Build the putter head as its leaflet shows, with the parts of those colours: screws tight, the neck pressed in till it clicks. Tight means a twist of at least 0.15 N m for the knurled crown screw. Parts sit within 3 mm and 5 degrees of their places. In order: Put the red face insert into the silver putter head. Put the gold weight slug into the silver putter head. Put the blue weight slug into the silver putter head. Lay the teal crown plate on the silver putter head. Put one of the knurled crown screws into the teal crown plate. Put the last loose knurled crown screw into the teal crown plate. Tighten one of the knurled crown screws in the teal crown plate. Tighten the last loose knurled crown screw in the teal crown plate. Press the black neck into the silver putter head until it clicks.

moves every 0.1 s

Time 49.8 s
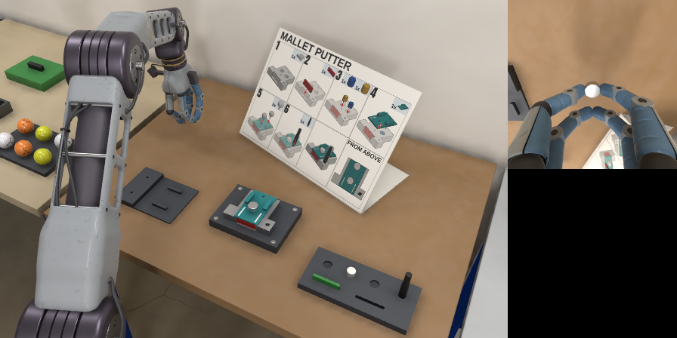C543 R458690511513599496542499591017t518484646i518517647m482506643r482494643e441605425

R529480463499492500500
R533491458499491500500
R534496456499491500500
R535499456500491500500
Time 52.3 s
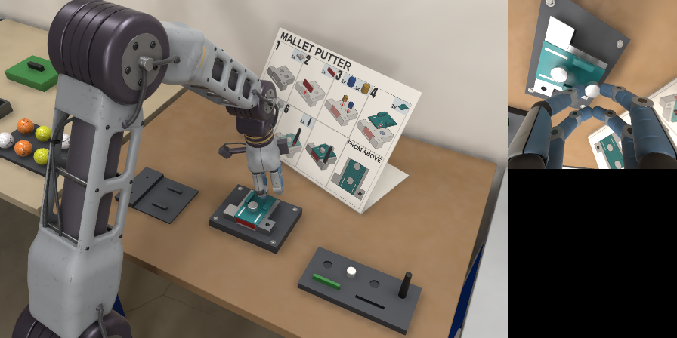C543 R510694446516598507501493600017t518484646i518517647m482506643r482494643e459574381

R500504500
R500504500
R499506500
hold
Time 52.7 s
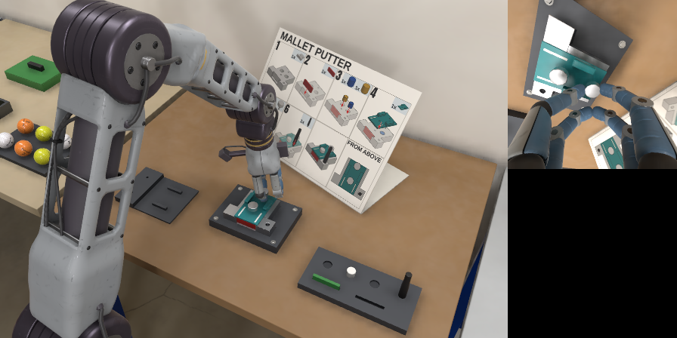C543 R510696446516598507501493600017t518484646i518517647m482506643r482494643e460575381

R500502500
R500500500
hold
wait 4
R500500499500508500500
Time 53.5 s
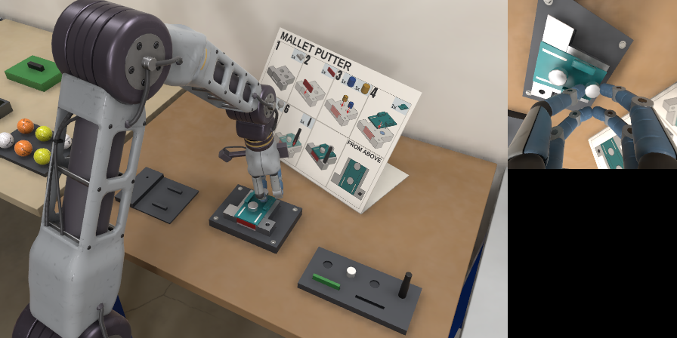C543 R510696446516598506501493600017t518484646i518517647m482506643r482494643e460575381

R499501498500516500500
R499501497500523500500
R498501497500527500500
R498501497500530500500
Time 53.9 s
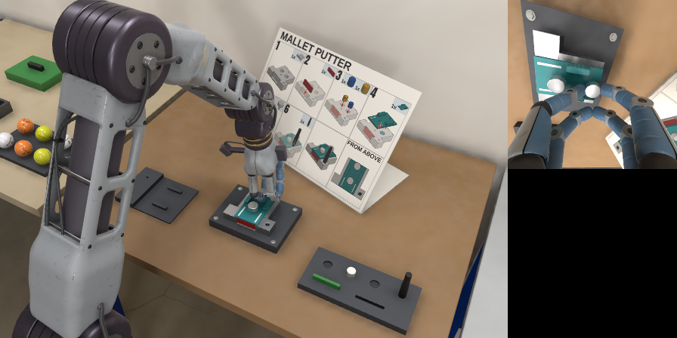C543 R509696445517599501530493595017t518484646i518517647m482506643r482494643e460575383

R498501496500531500500
R498501497500530500500
R497501497500529500500
R497501498500525500500
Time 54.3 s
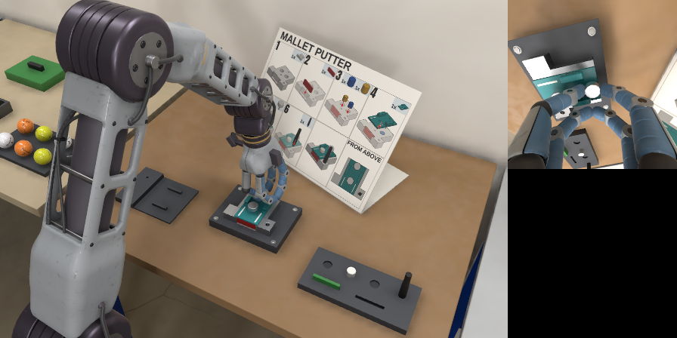C543 R508696444516599494567493574017t518484646i518518647m482506643r482494643e460576384

R498501498500520500500
R499501499500512500500
hold
hold
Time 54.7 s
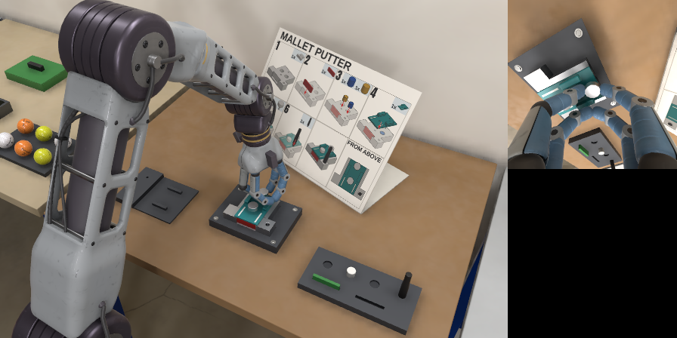C543 R508696443515599491580493559017t518484646i518517647m482506643r482494643e460577385

R500500500t500507498i500489496m500496499r500503499
Rt500502500i500496499m500499500r500501500
Rt500499500i500501500m500501500r500499500
R500500500
Ri500501500
Rt500499500m500501500r500499500
Ri500501500m500502500r500498500
R500499500t500498500
R500496500t500499500m500501500r500499500
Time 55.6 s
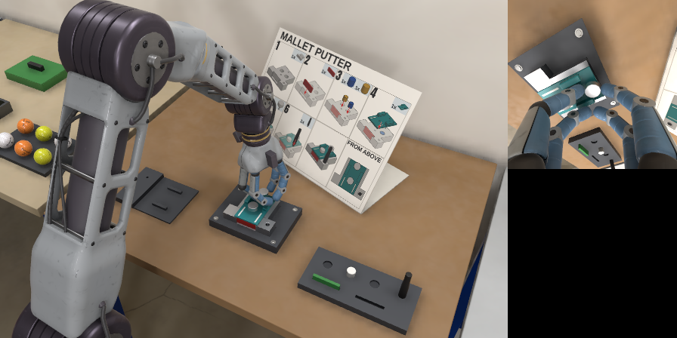C543 R508696443515599491580493559023t518481647i518520647m482509644r482491644e460577385

R500492500499498500500m500503501r500497501
R502493501497486502500t500501500i500499500m500507502r500494502
R504497504496472504500i500498500m500508502r500493502
R505500505496457503500r500494502
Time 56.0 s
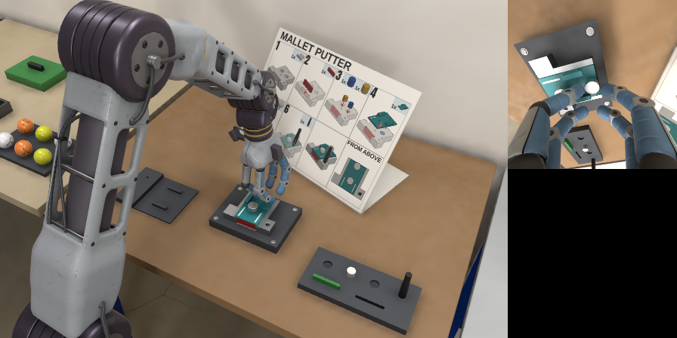C543 R509694444514599491561498579022t518482647i518519647m482515646r482485645e460577385

R503500506498446501500m500504501r500496501
R502500507500442501500r500497501
R501500507500443501500
R500500507500445500500
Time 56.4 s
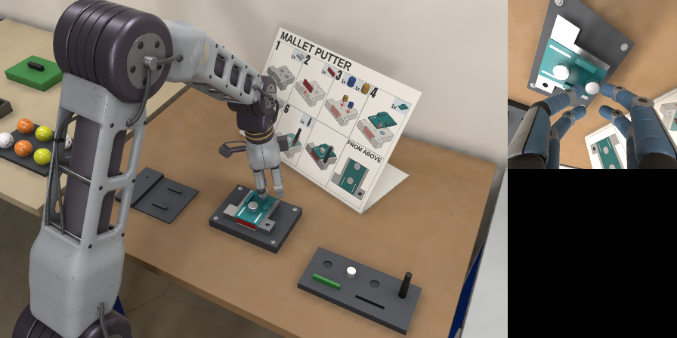C543 R510694447515599503485499599021t518482647i518518647m482518646r482482646e460575383

R498499507500446500500
R497500507500447500500
R496500505500448500500
R495500504499448500500
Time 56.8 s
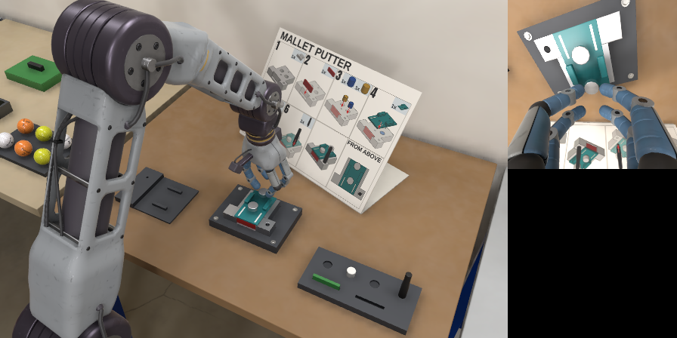C543 R508694450509599513421499561021t518482647i518518647m482518646r482482647e460575381

R495500503499447500500
R494501503499447500500
R493500501499447500500
R493500499500446500500
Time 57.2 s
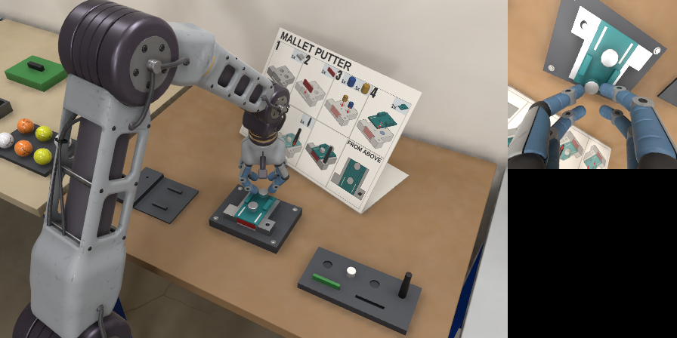C543 R505694451498599515401500490021t518482647i518518647m482518646r482482647e462575381

R494500498500451500500
R495502498500460500500
R497501499500475500500
hold
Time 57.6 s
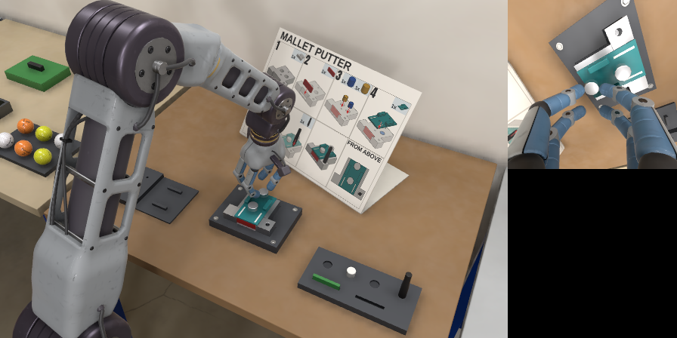C543 R503694450492599513416500445021t518482647i518518647m482518646r482482647e463576382

R500500500t501500500
hold
Rt500501500i500498499r500501500
Rt500505500i500495499m500496500r500504500
R500501500500502500500i500494500r500505500
R500501500500503500500t500500499m500496500r500505500
